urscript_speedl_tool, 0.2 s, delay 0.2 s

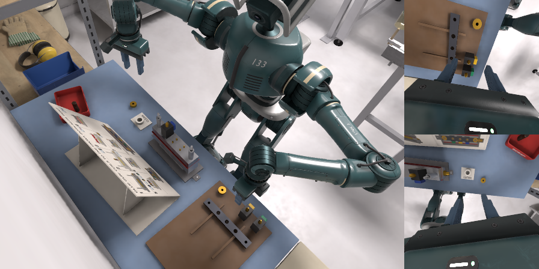R -185 715 737, -1 100 -1, -88 0 47, 44. L 188 840 349, 0 100 0, 74 0 67, 63. Base. Camera 984, 5 83 55, 100 -6 0

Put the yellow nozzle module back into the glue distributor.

speedl(in_tool([0.000, 0.000, 0.000, 0.00, 0.00, 0.00]), a=5) # right
rq_move(153) # right
speedl(in_tool([-0.012, 0.003, 0.064, 0.00, 0.00, 0.00]), a=5) # left
rq_move(110) # left
set_base([0.000, 0.000, 0.00])
